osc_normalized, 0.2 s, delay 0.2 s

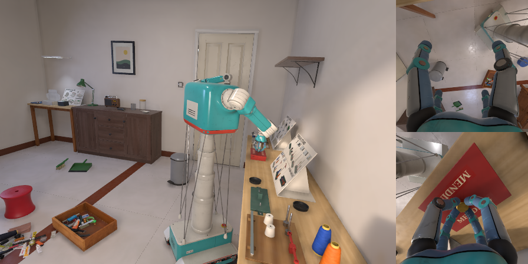R 456 -9 840, -4 7 -100, 81 -59 -8, 17, tips 0 -14 123, 15 0 123, 0 16 123, -15 0 123. L 350 381 1171, 0 0 -100, 0 -100 0, 126, tips 0 73 123, 73 0 123, 0 -73 123, -73 0 123. Base. Camera -631 -1262 1373, 39 89 -25, 92 -39 5

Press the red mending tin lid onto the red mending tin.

[-0.003, -0.003, -0.019, -0.030, -0.028, 0.000, 0.98, 0.000, 0.012, -0.011, -0.012, 0.000, -0.019, 0.000, -0.018, -0.012, 0.025, 0.000, -0.018, 0.000, 0.000, 0.000, 0.000, 0.000, 0.000, -1.00, 0.000, 0.000, 0.000, 0.000, 0.000, 0.000, 0.000, 0.000, 0.000, 0.000, 0.000, 0.000, 0.000, 0.000, 0.000]
